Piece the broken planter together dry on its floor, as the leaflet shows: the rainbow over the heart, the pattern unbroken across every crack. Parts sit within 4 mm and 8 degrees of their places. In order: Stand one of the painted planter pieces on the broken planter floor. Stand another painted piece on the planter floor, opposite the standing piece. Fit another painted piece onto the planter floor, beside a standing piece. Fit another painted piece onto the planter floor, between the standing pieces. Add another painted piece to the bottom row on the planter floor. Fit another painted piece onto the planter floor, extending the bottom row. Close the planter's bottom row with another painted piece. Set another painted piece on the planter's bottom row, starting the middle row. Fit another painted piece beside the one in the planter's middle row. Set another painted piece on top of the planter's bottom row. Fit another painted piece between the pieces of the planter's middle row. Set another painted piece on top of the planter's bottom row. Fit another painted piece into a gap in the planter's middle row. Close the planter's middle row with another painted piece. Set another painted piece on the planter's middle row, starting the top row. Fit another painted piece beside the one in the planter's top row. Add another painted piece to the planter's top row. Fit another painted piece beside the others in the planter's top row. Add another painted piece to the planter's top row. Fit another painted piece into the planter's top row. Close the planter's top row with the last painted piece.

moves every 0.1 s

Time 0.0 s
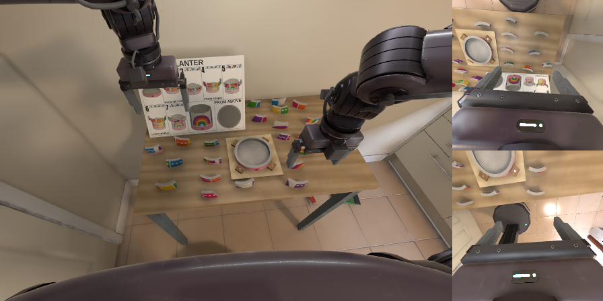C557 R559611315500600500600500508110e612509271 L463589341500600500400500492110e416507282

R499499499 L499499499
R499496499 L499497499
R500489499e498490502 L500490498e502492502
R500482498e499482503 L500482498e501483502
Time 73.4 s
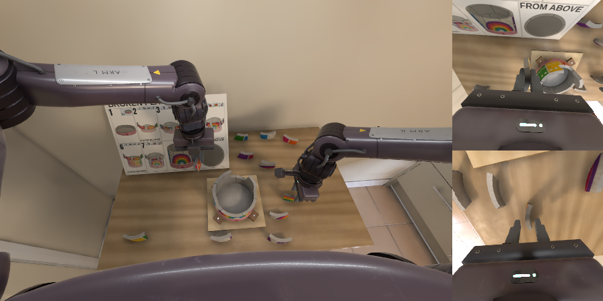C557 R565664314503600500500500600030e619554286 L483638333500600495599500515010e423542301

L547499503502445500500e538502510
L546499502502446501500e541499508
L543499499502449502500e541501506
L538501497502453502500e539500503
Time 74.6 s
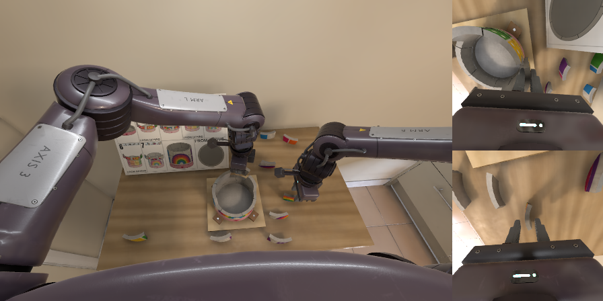C557 R564664314503600500500500600030e618554286 L514655333500600500517500599010e453553305

hold
hold
L498499498500499500500
L498499496
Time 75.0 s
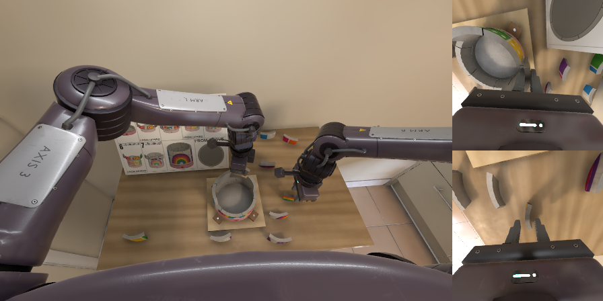C557 R564664314503600500500500600030e618554286 L514655333500600500516500599010e453553305

L498500494
L497500492
L497501492
R499500499 L497502493
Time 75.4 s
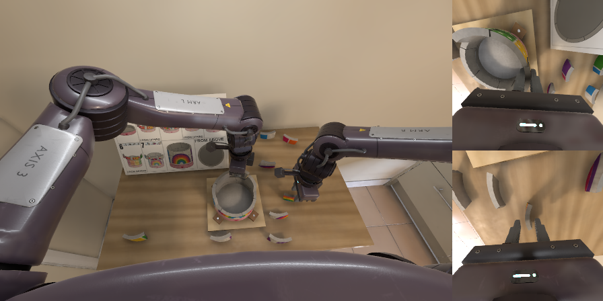C557 R564664314503600500500500600030e618554286 L513655330500600500516500599010e451553305

R499505499 L498502495
R500510499 L499501497
R500515499499499500500 L499501499
R500517499500499500470 L499502499500500500520
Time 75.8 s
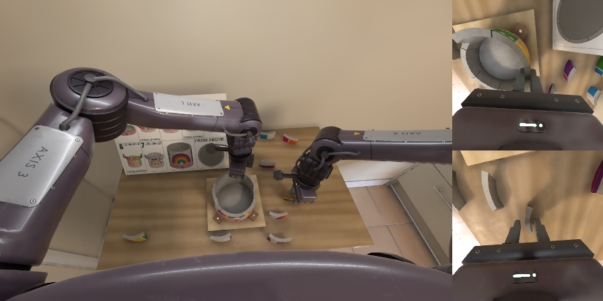C557 R564669314503600499499501600030e617556287 L513656329500600500516500599010e451554306

R500516498
R500512499
R499506499
hold
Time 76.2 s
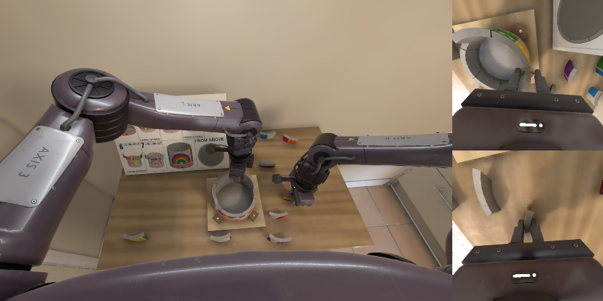C557 R565674314503600500499500600011e616559288 L513657329500600500516500599030e451554305

hold
hold
hold
hold
R500483499 L499487499
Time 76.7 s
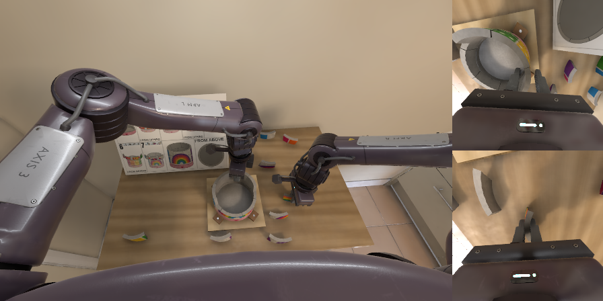C557 R565674314503600500499500600010e616559288 L513657329500600500516500599030e451554305

R498466499 L497474498
R492452495500499500500e506480494 L492464494
R484448490499497500500 L484461489500499499500
R465462481499494500500 L469471482500499498500
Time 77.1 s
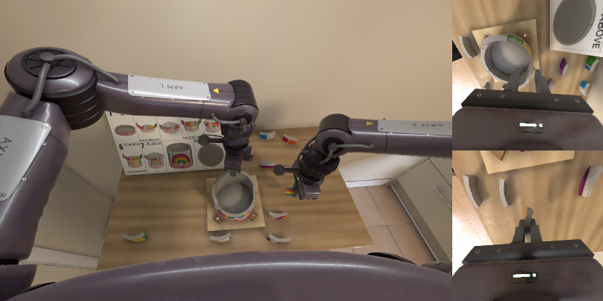C557 R559653311502600500496500600010e618552285 L508641326501600500515499599030e443546306

R447482472499490501500 L455487475499498498500e449489493
R436494469500488501500 L444496469499497498500
R434500468500488501500e448506546 L439499466499497497500
R435505470499488501500e439508543 L439501463499498497500
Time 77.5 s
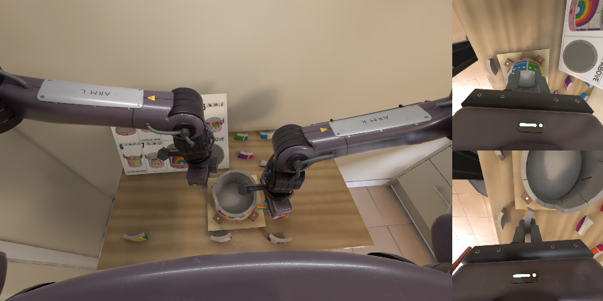C557 R533651297501600500478500598010e602552302 L484639313505600500511500599030e417543299

R440508474499489501500 L439500462499498498500
R459510482500493501500 L438500462499497498500
R479509491500497502500 L439500463500497497500
R493505497500499501500 L441500464500497497500e444504429
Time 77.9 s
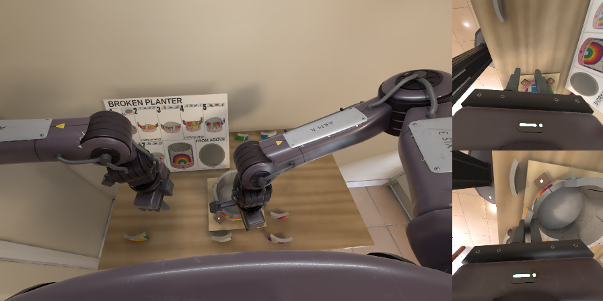C557 R518655291500600499470501595010e583558311 L461640298509600500508499600030e390545277

L442500465499497498500e455505422
L444508466499498498500e465513416
L447519468499498498500
L458535474500498498500
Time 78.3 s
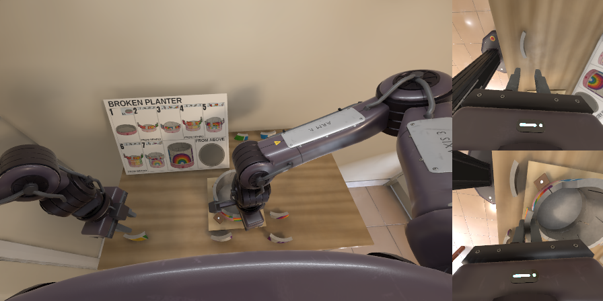C557 R518656292500600500469501595010e582558312 L434646283514599500504500600030e373551240

L470548481500498499500
L483546490
L494535497
L499519499
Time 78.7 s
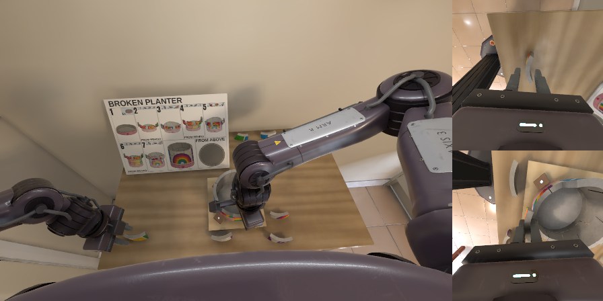C557 R518656292500600499469501595010e582558312 L427663279515599500503500600030e373555234

hold
L500499498
R500499498
hold
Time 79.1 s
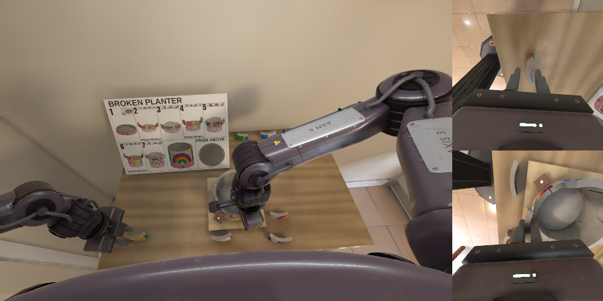C557 R518656292500600500469501595010e582558312 L427664279515599500502500600030e373555234

hold
R502500500 L502499501
R503500499 L503499501e501502504
L503499500e501502503
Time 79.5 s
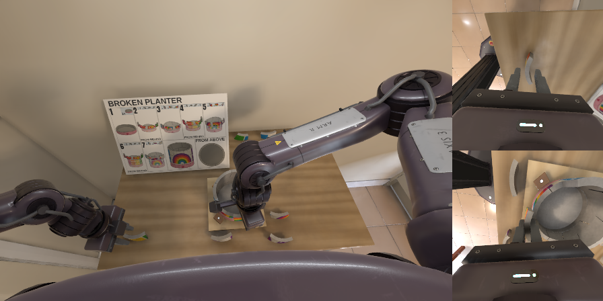C557 R518656292500600499469501595010e582558312 L427664279515599500502500600030e373555235

Le501501503
hold
hold
R500500501
R500500503
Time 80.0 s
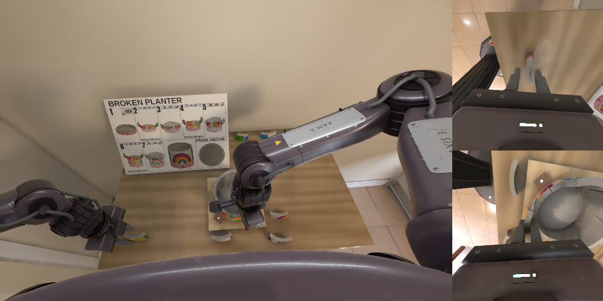C557 R518656292500600499469501595010e582558312 L427664279515599500502500600030e373555235

R500500504
R499500506501500501500
R499501506
R499502506
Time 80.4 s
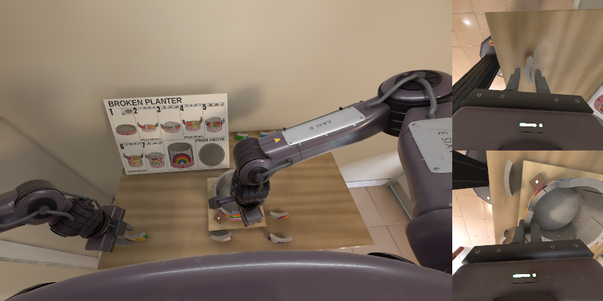C557 R517656295500600500469500595010e583558312 L427664279515599500502500600030e373555235

R500502503
hold
R501501499
R501502499500500500520
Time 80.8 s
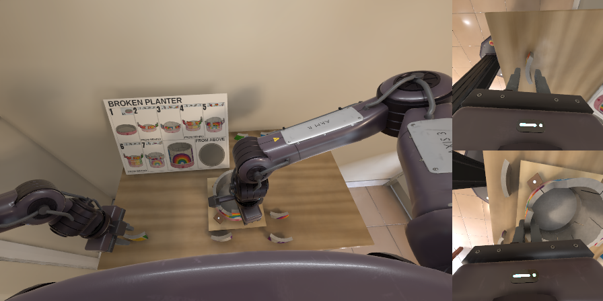C557 R517657296500600500469500595010e582558312 L427664279515599500502500600030e373555235

hold
hold
hold
hold
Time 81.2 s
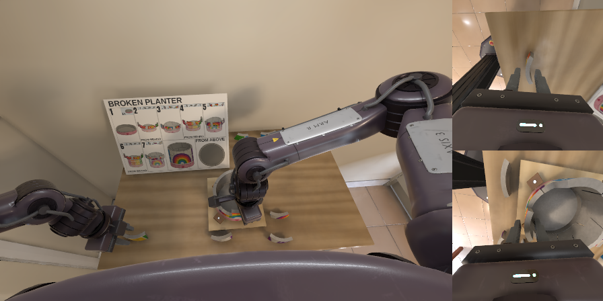C557 R517658296500600500469500595030e582559312 L427664279515599500502500600030e373555235

hold
hold
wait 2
R501491499
R501482499
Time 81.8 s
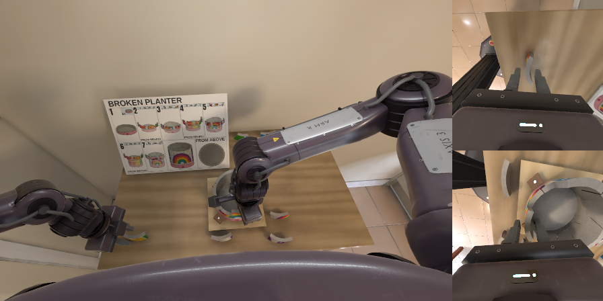C557 R517657296500600500469500595030e583558312 L427664279515599500502500600030e373555235

R502475500
R506472500e503472499
R527480500501505498500e518470493
R550493502501511496500e538483483
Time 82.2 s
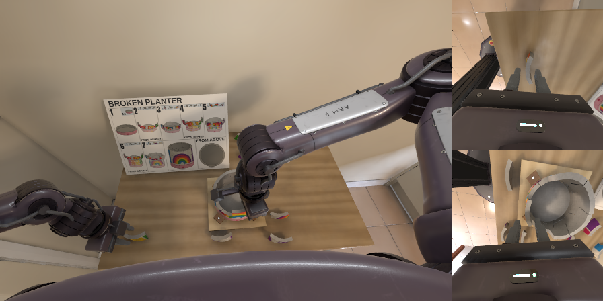C557 R519647296500600501470499595030e587548310 L428664279515599500502500600030e373555235

R565509503501514495500e550497475
R568523503501514494500e549511471
R551537501500510495500e531522479
R529544500500506497500 Le500501500
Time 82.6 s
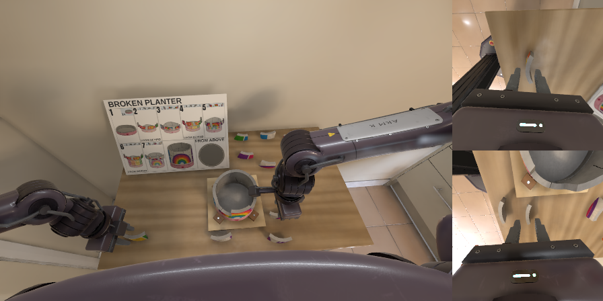C557 R547656298508600501491500600030e605552300 L427665279514599500503500600030e372555236

R511533500
R502516500
R500505499
hold
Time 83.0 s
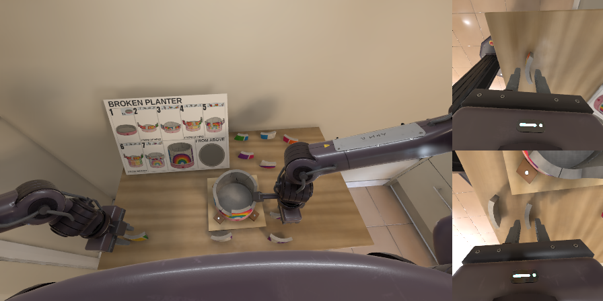C557 R551665298510600501493500600030e607557299 L427665279515599500502500600030e373555235

hold
hold
hold
hold
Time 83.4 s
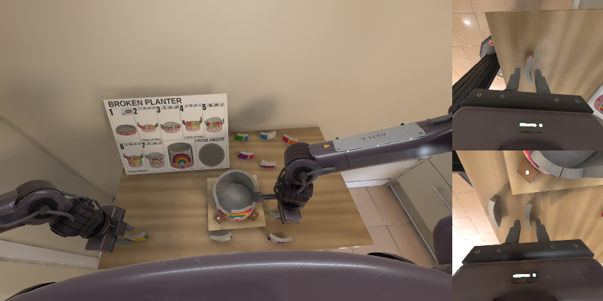C557 R551665298510600501493500600030e607557299 L427664279515599500502500600030e372555235

R499499499
hold
hold
hold
R501504499500501500500
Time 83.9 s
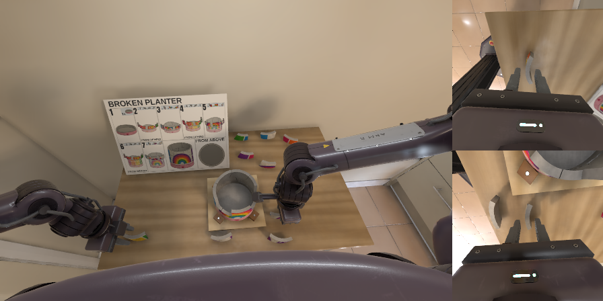C557 R550665298510600501493500600030e606557299 L427664279515599500502500600030e373555235

R502509499
R503514499
R503517499500500499470
R502515499
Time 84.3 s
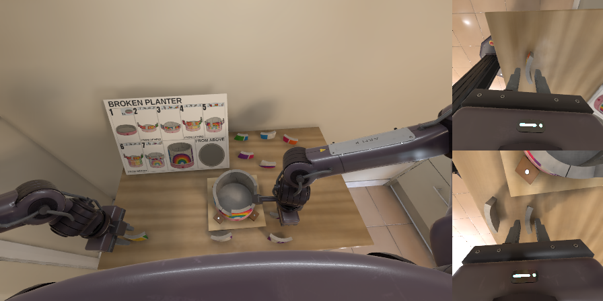C557 R551670298510599500494500600030e605560300 L427664279515599500502500600030e373555235

R502511499
R501505499e502506498
hold
hold
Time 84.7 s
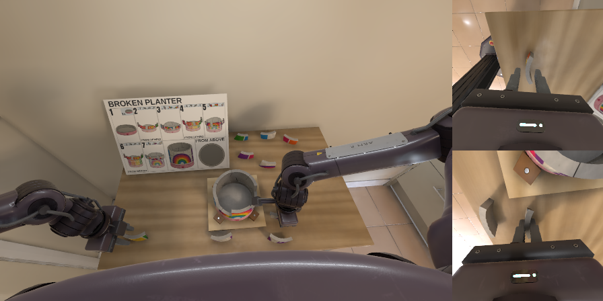C557 R551674298511599501494500600010e605563299 L427664279515599500502500600030e373555235

hold
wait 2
R500482499
R497462498500501501500
R484445493500506501500e499476504
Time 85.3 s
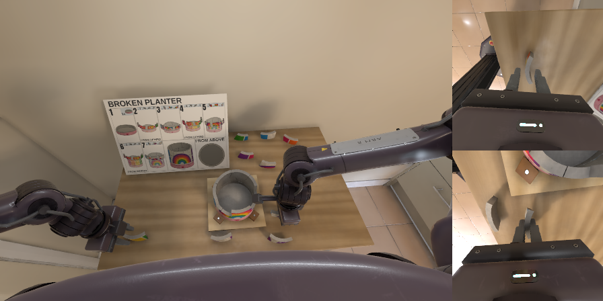C557 R550666298510600501495500600010e607559298 L427664279515599500502500600030e372555235

R468436486500512502500e481467517
R450446480500518502500e456460530
R438464477500522503500e436469534
R431482482500523503500e426481529
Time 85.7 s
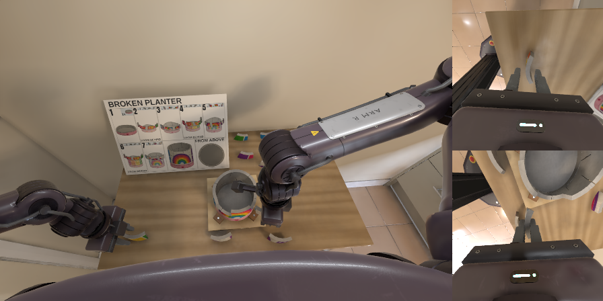C557 R530644291506600500520499598010e590545309 L427665279515599500502500600030e372555236

R431495491500523504500e430493520
R438501507501522504500e447503512
R450505519501519504500e464509506
R471516516501512503500e478514503
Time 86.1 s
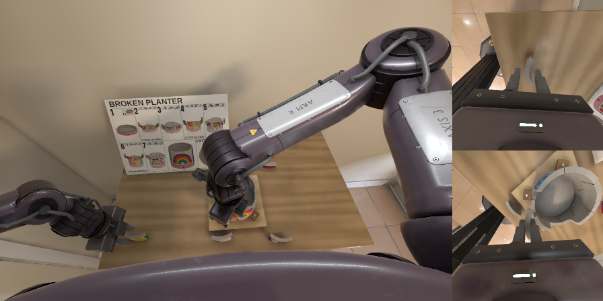C557 R503644292501600500550500587010e566544315 L428665279515599500502500600030e373555235

R489526508501505502500e489518502
R498526503
R501520500e498518501
R501511499e501513500
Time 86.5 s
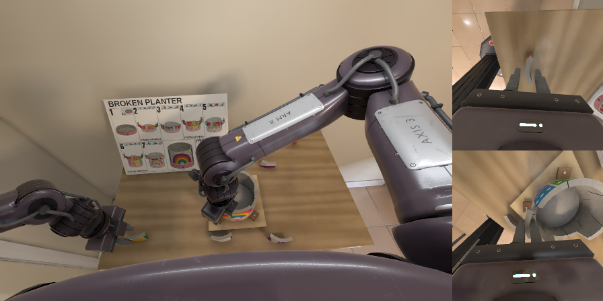C557 R500654295500600500554500584010e562551315 L428664279515599500503500600030e373555235

R501503499500500500500
R501499499
hold
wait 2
R502499499
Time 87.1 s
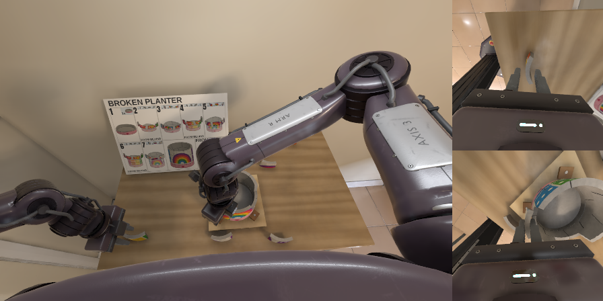C557 R500654294500600500554500584010e563553316 L428664279515599500502500600030e373555235

hold
hold
hold
R502499500
R503499502
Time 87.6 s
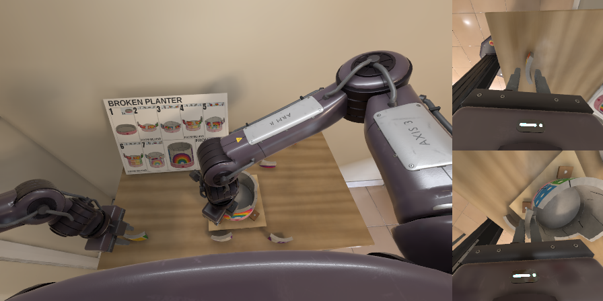C557 R500654295500600500554500584010e563552316 L428664279515599500502500600030e373555235

R504500503
R505501504
R505502505
R504502505
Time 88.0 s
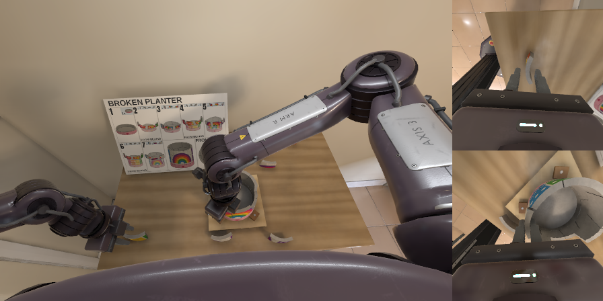C557 R502655297500600500554500584010e565552315 L428664279515599500502500600030e373555235

R503502502
R502501500
R501501499
R501502499500500500520
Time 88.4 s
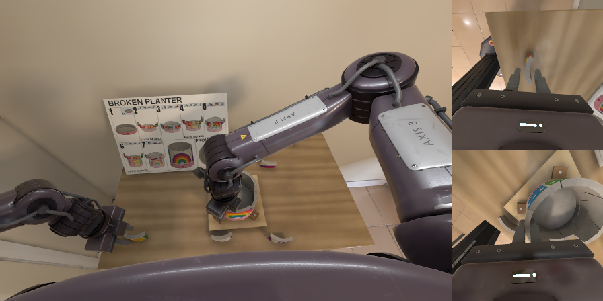C557 R502656298500600500554500584010e566553315 L428664279515599500502500600030e373555235

hold
hold
hold
hold
hold
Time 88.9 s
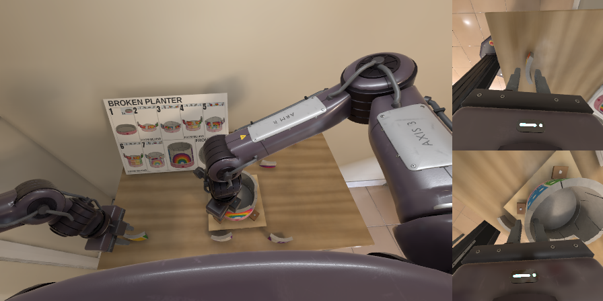C557 R502656298500600500554500584030e565553315 L428664279515599500502500600030e373555235

hold
hold
R501487499
R502474500
